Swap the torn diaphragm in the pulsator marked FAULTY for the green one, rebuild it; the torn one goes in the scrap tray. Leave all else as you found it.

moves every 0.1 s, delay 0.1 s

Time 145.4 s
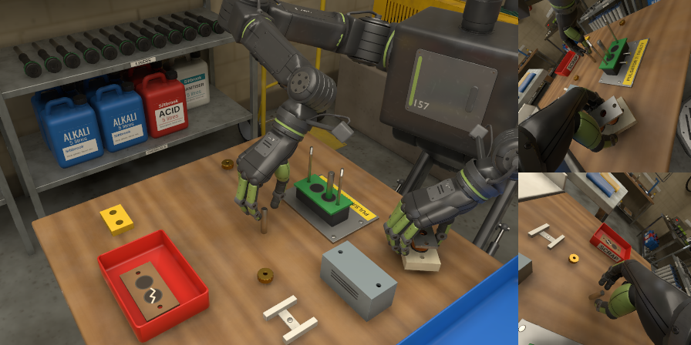C537 R500641415501600500417500445024t515527624i524568625m506566625r490540566l479539559e489581499 L565647403501600500600499491050t515487624i521422625m504422625r487422622l472426609e659600369

Rt500504500i500496500m500495500
Rt500504500i500495500m500495500
Rt500504500i500495500m500495500
Rt500504500i500495500m500495500
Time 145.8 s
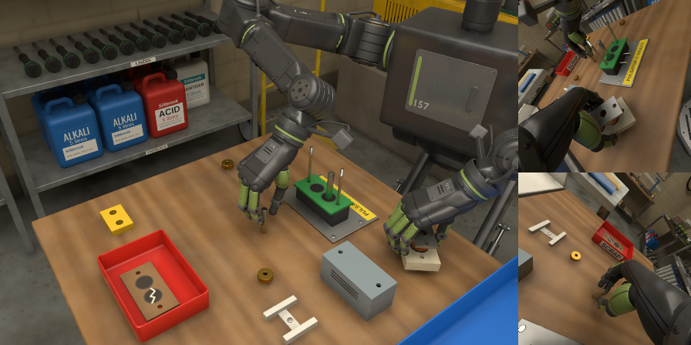C537 R500643415501600500417500444014t515532624i524562625m506560626r490540566l479539559e489581498 L565647403501600500600499491050t515487624i521422625m504422625r487422622l472426609e659600369

Rt500504500i500495500m500494500
Rt500505500i500495500m500494500
Rt500499500i500495500m500500499
Ri500495500
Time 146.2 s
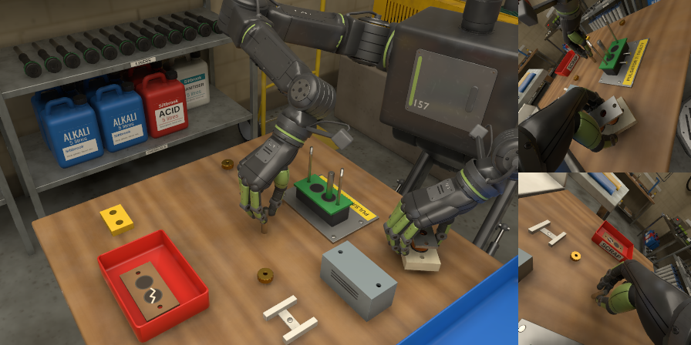C537 R500643415500600500417500444006t515535625i524556625m507556627r490540566l479539559e489581498 L565647403501600500600499491050t515487624i521422625m504422625r487422622l472426609e659600369

Rt500502499m500498499
Rt500508498i499499499m500495499
Rt501512497i499498498m500493498r500500497l500500498
Rl501500497
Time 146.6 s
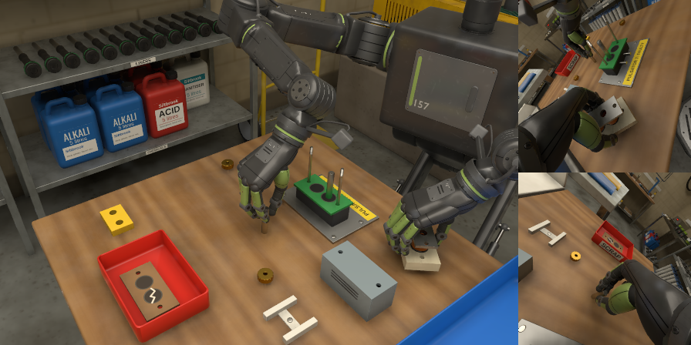C537 R500643415501600500417500444004t515535625i524553625m507555626r490540566l479539559e489581498 L565647403501600500600499491050t515487624i521422625m504422625r487422622l472426609e659600369

Rr500500497
Rt500509498i499497499m499493497r500500497l501501497
R500499501r500500497
R500493501
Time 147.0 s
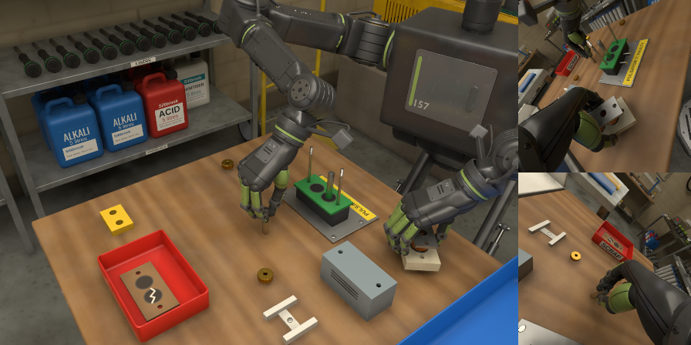C537 R500643415501600500417500444003t516536625i524554625m507555626r490540562l479539556e489581498 L565647403501600500600499491050t515487624i521422625m504422625r487422622l472426609e659600369

R502485502t499509497r500500497l500500498
R509476507
R517470513
R526470520r500501498l500501498e505480510 Lt500470494m501509498
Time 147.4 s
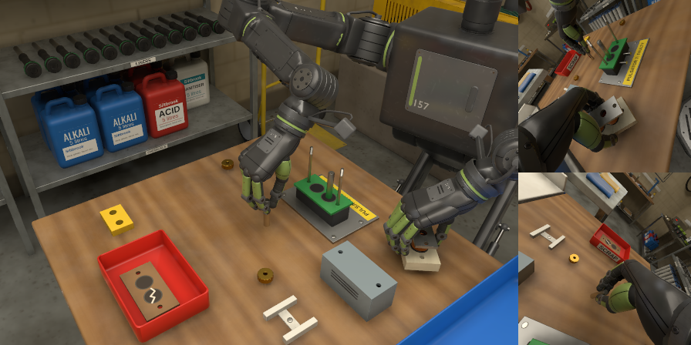C537 R502635417500600500417500445003t516536625i524554625m507555626r490540559l479540553e490576501 L565647402501600500600499491050t515487624i521422625m504422625r487422622l472426609e659600369

R532476525e506480510
R536483527t499510497m499492496e506483507
R536491527t499511497i499496499r499501499l500501499e505487504
R532500524t499512496m499491495e504491500
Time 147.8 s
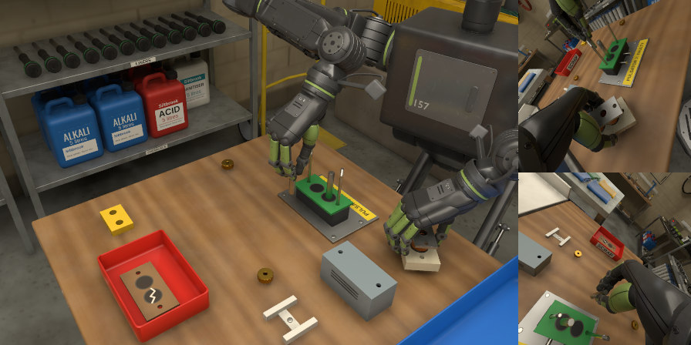C537 R516625428500600499417500444003t516536625i524554625m506555626r490541557l479541552e492569504 L565647403501600500600499491050t515487624i521422625m504422625r488422622l472426609e659600369

R525507519m500491496r499501499e503495497
R515512511t499510497i499497499m500492496r500502499
R506512505t499508497i499498499
R501508501
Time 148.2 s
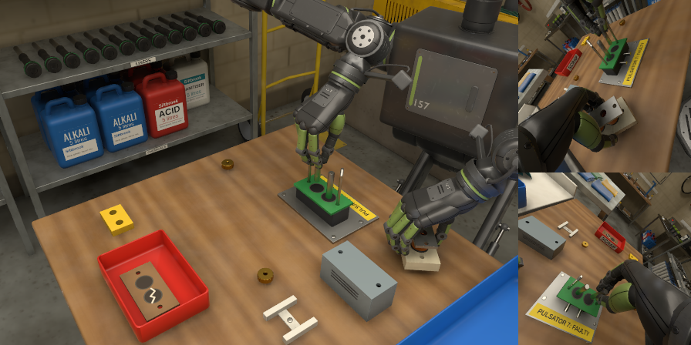C537 R525628434500600499417500445003t516536625i523554625m507555626r490543556l478542551e493568503 L565647403501600500600499491050t515487624i521422625m504422625r488422622l472426609e659600369

R500503500i500498499
hold
hold
hold
hold
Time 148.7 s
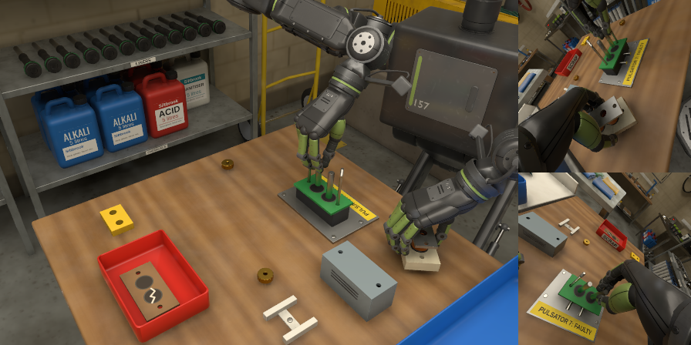C537 R525630434500600500417500444003t516536624i524553625m507555626r490543556l478542551e493568502 L565647403501600500600499491050t515487624i521422625m504422625r488422622l472426609e659600369

hold
R500502500501500501500
R501503500503500502500
R501503500
R500503500
R500503501
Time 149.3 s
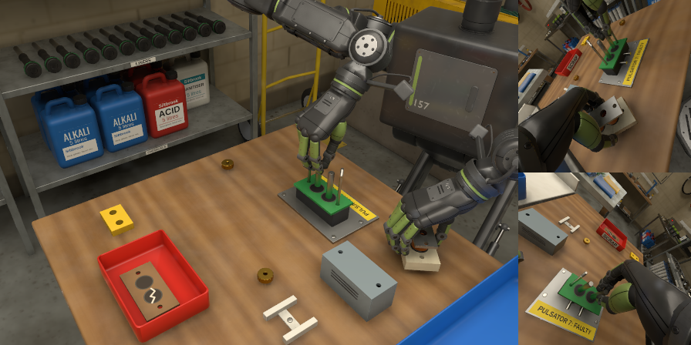C537 R525630434498600503417500444003t516536624i524553625m507555626r490543556l478542551e493568500 L565647402501600500600499491050t515487624i521422625m504422625r488422622l472426609e659600369

R500503501
R500503501
R500503500
Rt498508498i500499500
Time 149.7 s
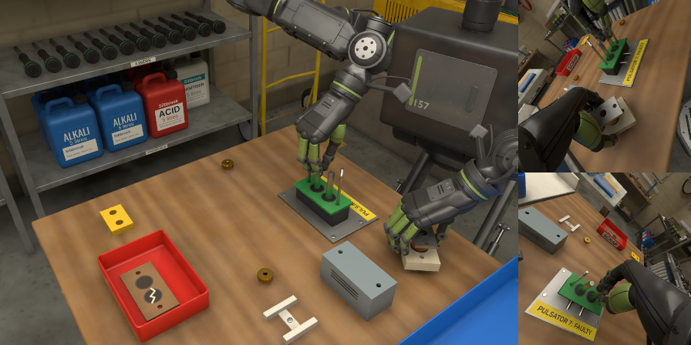C537 R525632434499600503417500444003t516536624i524553625m507555626r490543556l478542551e493569500 L565647403501600500600499491050t515487624i521422625m504422625r488422622l472426609e659600369

R501501501
hold
hold
hold
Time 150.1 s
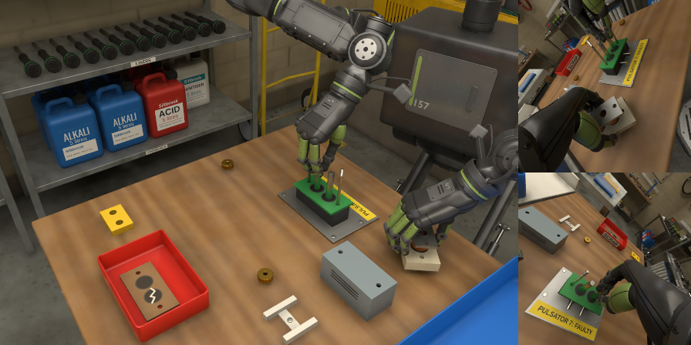C537 R525632434499600502417500444003t515536625i524553625m507555626r490543556l478542551e493569500 L565647403501600500600499491050t515487624i521422625m504422625r488422622l472426609e659600369

R500502500t499504499i499500500m500496498
Rt500500499i500501500m500499500
R500502501t500498500i500502500m500502500
Rt500496500i501504500m500505500
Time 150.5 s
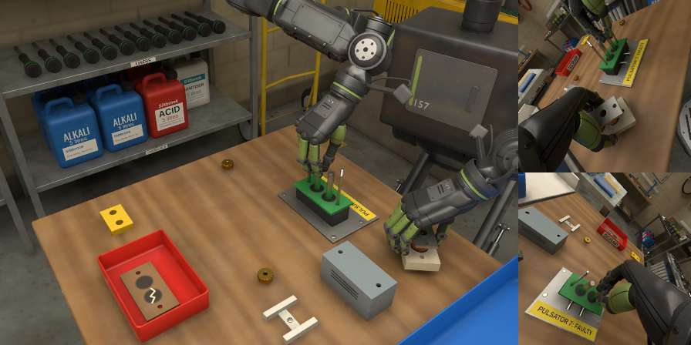C537 R525632434498600502417500444006t516534625i524554625m507555626r490543556l478542551e493569500 L565647403501600500600499491050t515487624i521422625m504422625r488422622l472426609e659600369

Rt500490500i501512500m500512500r500499502l500499501
Rt500480499i500522500m500523499r500496504l501497503
Rt500485499m500518499r500499505l501498505
R501500501r500499505
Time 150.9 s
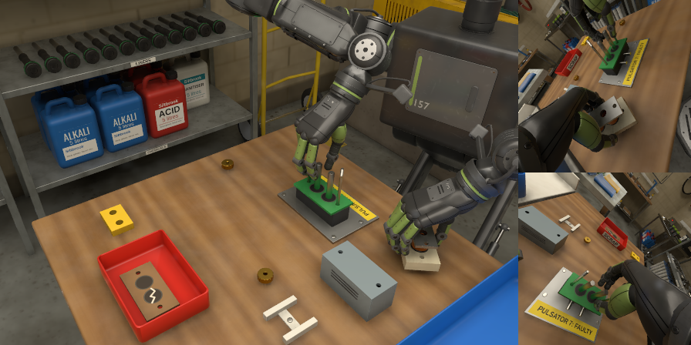C537 R525632434498600502417500444041t515518624i524574625m507575625r490540558l479539554e493569500 L565647403501600500600499491050t515487624i521422625m504422625r488422622l472426609e659600369

R500500501m500502500r500502508
R500498500r500499509l500500502
R500492501r500499509 Lt501470494r501505499
R500486501l500500502
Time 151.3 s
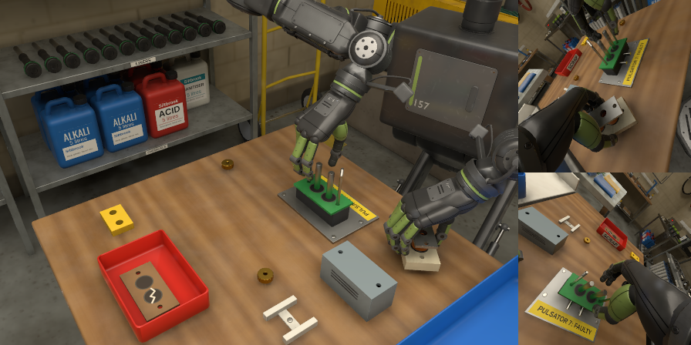C537 R525630434498600503417500444047t515516624i524577625m507577625r490540568l479539557e494568500 L565647403501600500600499491050t515487624i521422625m504422625r488422622l472426609e659600369

R500484500r499500500
R500486500r500501497l500500502
R500492501
Rr500500498
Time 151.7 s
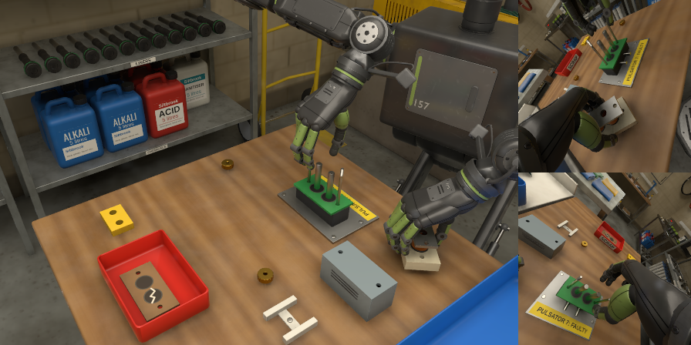C537 R525624434498600503417500444047t515516624i524577625m507577625r490541567l478539559e494566502 L565647403501600500600499491050t515487624i521422625m504422625r488422622l472426609e659600369

hold
hold
Rr500500499
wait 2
R497493500t500492500i500509500m500509500 L500494501
R491485500 L500487502
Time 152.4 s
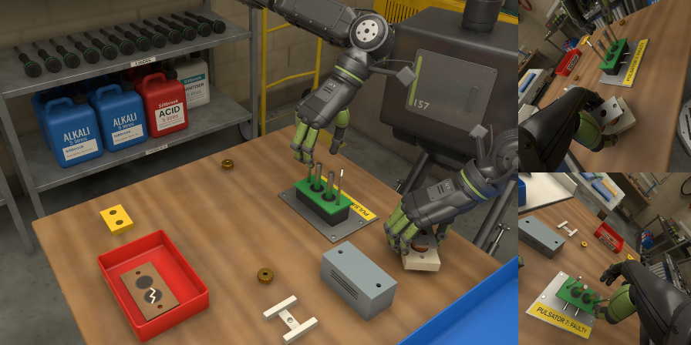C537 R525623434498600503417500444049t515514624i524579625m507579625r490540566l478539559e494566503 L565646403501600500600499491050t515487624i521422625m504422625r488422622l472426609e659599369

R477482498 L498478505500497500500
R462485496 L496472511500494500500e490482500
R451490495499500500500e492510524 L491467519500490500500e479476500
R447497495e491512522 L486465526500486500500e467471501
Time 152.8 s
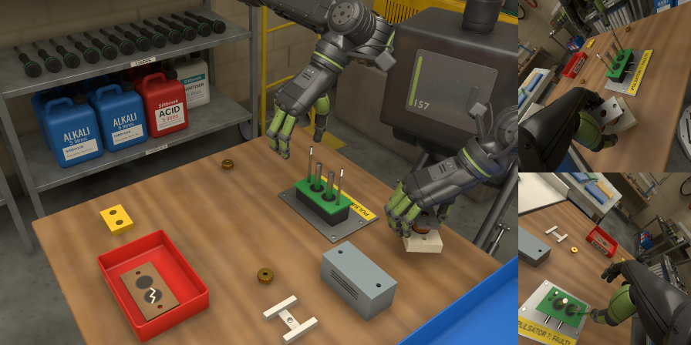C537 R510616432499600502417501444063t515508624i524586625m507586625r490540566l478539559e492568511 L563635407501600500600499500050t515487624i521422625m504422625r488422622l472426609e654592369

R446501494499500500500e492514517 L481464531500484499500e456466504
R446505494 L476465533500483499500e448462510
R447508494499501500500 L470469532501482500500e444462517
R448509494 L465471530501482500500e445463523
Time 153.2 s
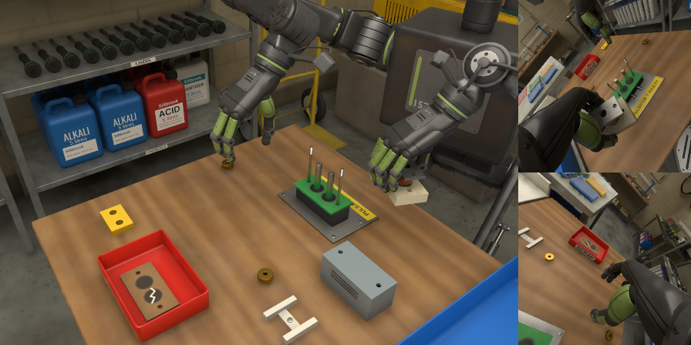C537 R486618429500600502417501445063t515508624i524586625m507586625r490540566l478539559e488574517 L553620420501600500597499525050t515487624i521422625m504422625r488422622l472426609e632577373

R448511494 L462477525500483500500
R448513494 L462482519500484500500
R449515494499500501500 L464488513500486500500
R450517494 L468494509500488500500
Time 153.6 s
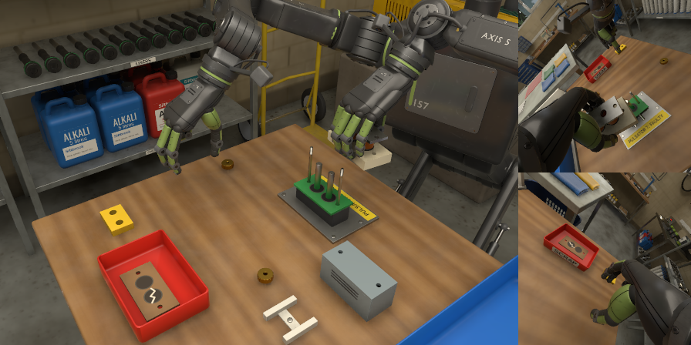C537 R463623427500600502417501445063t515508624i524586625m507586625r490540566l478539559e486580517 L536612429502600501588498548050t515487624i521422625m504422625r488422622l472426609e611566385

R451518493 L474502505500492500500
R453520493498500500500 L481508502500496501500
R455524493 L491510501500498501500
R458527493 L498509501
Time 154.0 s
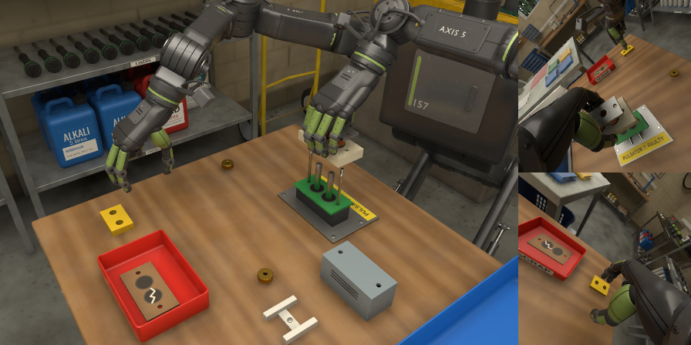C537 R441632424501600500417501445063t515508624i524586625m507586625r490540566l478539559e485587511 L527615431502600501583498555050t515487624i521422625m504422625r488422622l472426609e603567390

R467529494 L501505500
R477529496
R488523497
R497516498
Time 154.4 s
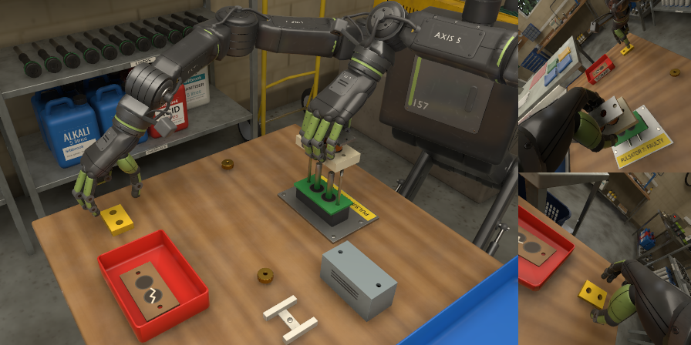C537 R429644423501600500417501445063t515508624i524586625m507586625r490540566l478539559e485593504 L527617431502600501583498555050t515487624i521422625m504422625r488422622l472426609e603567390

R501508499
R502503500
hold
hold
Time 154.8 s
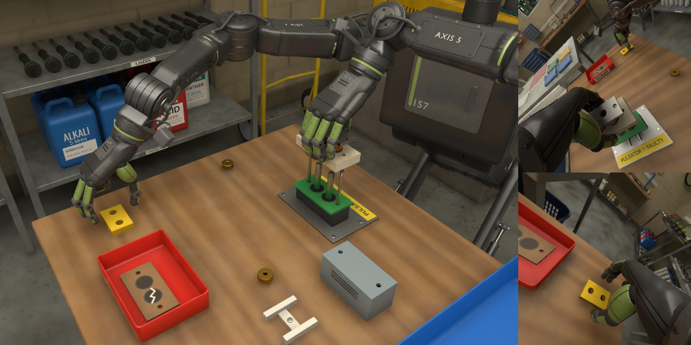C537 R429647422501600500417500445063t515508624i524586625m507586625r490540566l478539559e485594504 L527616431502600501583498555050t515487624i521422625m504422625r488422622l472426609e603567390

Lt502470494r500505499
hold
hold
hold
hold
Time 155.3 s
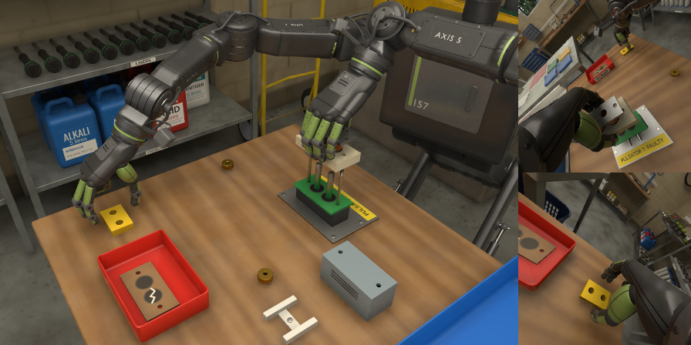C537 R429647422501600500417500445063t515508624i524586625m507586625r490540566l478539559e485594504 L527616431502600501583498555050t516487625i521422625m504422625r488422621l472426609e603567390

R502499500 L503499500
hold
R502499500
R501499500500501500500
hold
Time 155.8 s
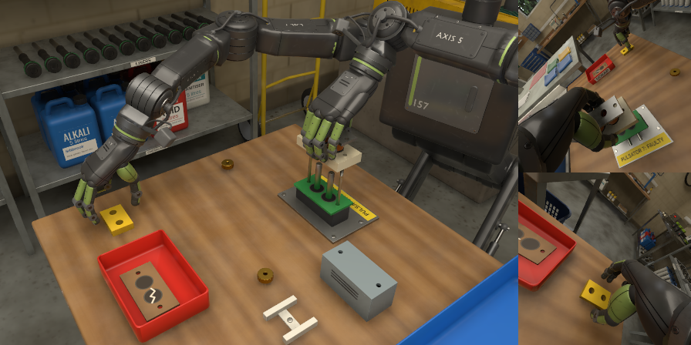C537 R430646422501600500416500445063t515508624i524586625m507586625r490540566l478539559e485594504 L528616431502600501583498555050t516487625i521422625m504422625r488422621l472426609e603567389

hold
L500500500500500498500
L498501499500501496500
L499502499499501497500
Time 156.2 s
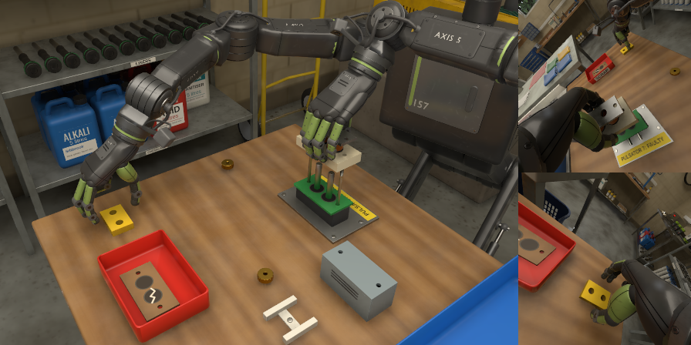C537 R429646422501600500416500446063t515508624i524586625m507586625r490540566l478539559e485594504 L527617430505600501584496555050t516487625i521422625m504422625r488422621l472426609e602568390

L500503500
L501506501e499499501
L502508501
L501508501t500470494
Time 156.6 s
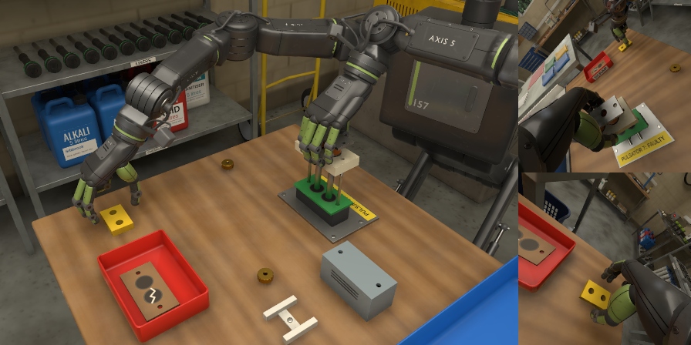C537 R429646422501600500416500446063t515508624i524586625m507586625r490540566l478539559e485594504 L527620430506600500584495554050t516487625i521422625m504422625r488422621l472426609e601568390

L500508500
L500508501
L501507501
L502505500501500502500
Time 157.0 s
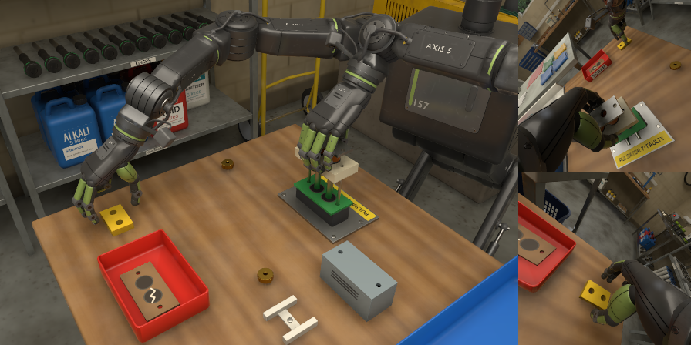C537 R430646422501600500416500446063t515508624i524586625m507586625r490540566l478539559e485594504 L527623430506600500584495555050t516488625i521422625m504422625r488422621l472426609e600570390

L503503500501500504500
L503503500
L502504500
L501505500500500501500
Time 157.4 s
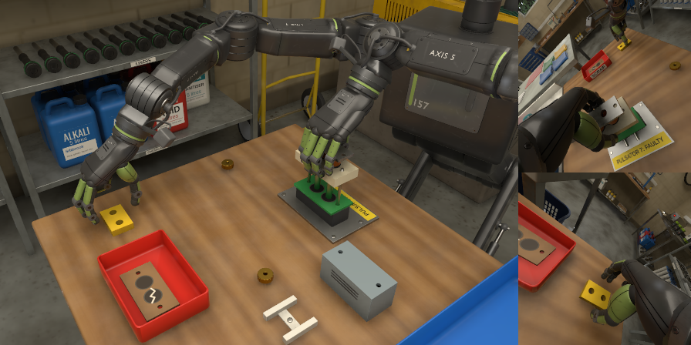C537 R429646422501600500416500446063t515508624i524586625m507586625r490540566l478539559e485594504 L527625430502600501584498555050t516488625i521422625m504422625r488422621l472426609e601571388

L501506500
L502506500
L502505500
L501503501
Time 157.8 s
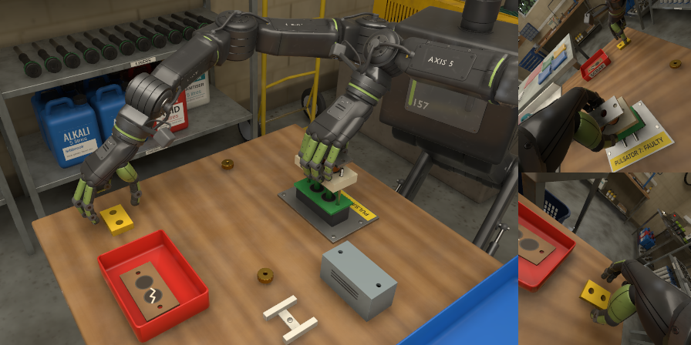C537 R429646422501600500416500446063t515508624i524586625m507586625r490540566l478539559e485594504 L527628430501600501584498554050t516488625i521422625m504422625r488422621l472426609e601572388

hold
Lt499469493
hold
L502499500
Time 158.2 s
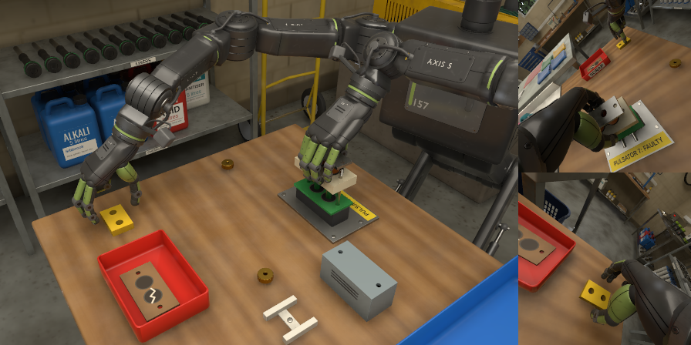C537 R429646422501600500416500446063t515508624i524586625m507586625r490540566l478539559e485594504 L527628430501600501584498555050t515487624i521422625m504422625r488422621l472426609e601573388

hold
hold
hold
L501500500500498500500
L501501500501497500500
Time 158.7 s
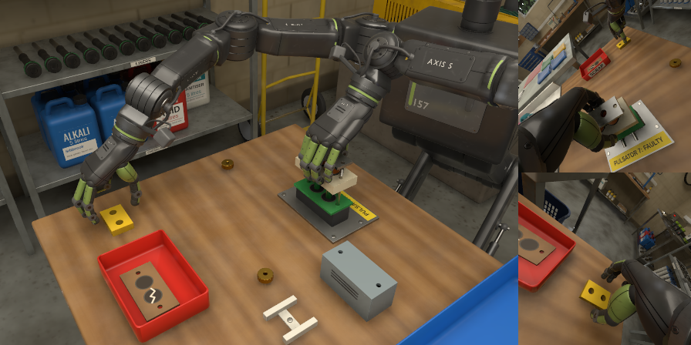C537 R429646422501600500416500446063t515508624i524586625m507586625r490540566l478539559e485594504 L527629430501600501583498555050t515487624i521422625m504422625r488422621l472426609e601573388

L501502500
L501503500
L501504501
L502505501
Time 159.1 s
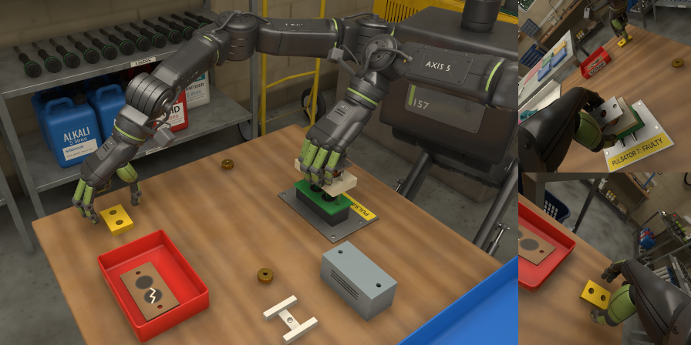C537 R429646422501600500416500446063t515508624i524586625m507586625r490540566l478539559e485594504 L527630430501600502582498557050t514487624i521422625m504422625r488422621l472426609e600574388

L502506500
L501507500e499500501
L501506500t501470494r500504499
L501505501
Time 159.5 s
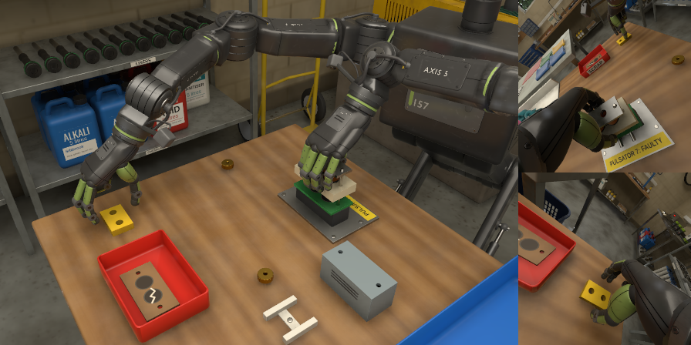C537 R429646422501600500416500446063t515508624i524586625m507586625r490540566l478539559e485594504 L527633430501600502582498557050t514487624i521422625m504422625r488422621l472426609e600574388

L502504501
L501504500
L501504500499501500500
L501505501499502500500
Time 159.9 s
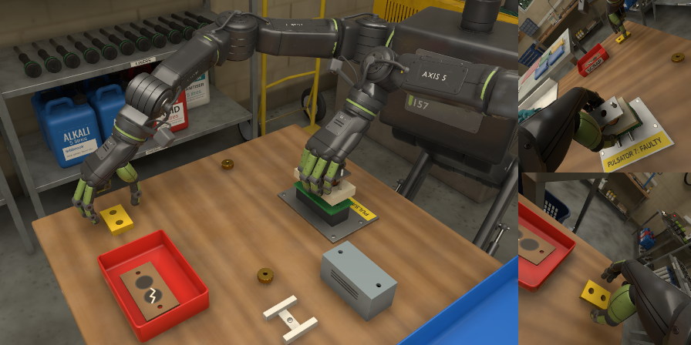C537 R429646422501600500416500446063t515508624i524586625m507586625r490540566l478539559e485594504 L527636430502600501583498556050t514487624i521422625m504422625r488422621l472426609e599575388

L502505501
L502504500500501500500
L501504500
L501505501
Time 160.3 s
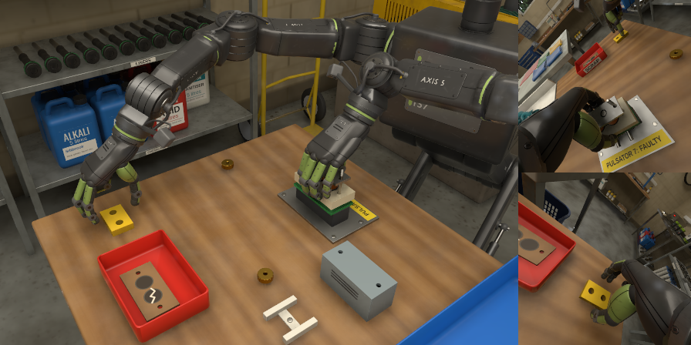C537 R429646422501600500416500446063t515508624i524586625m507586625r490540566l478539559e485594504 L527638430502600501584498555050t514487624i521422625m504422625r488422621l472426609e599577387

L501505501
L502504500
L502502500t502469494
hold
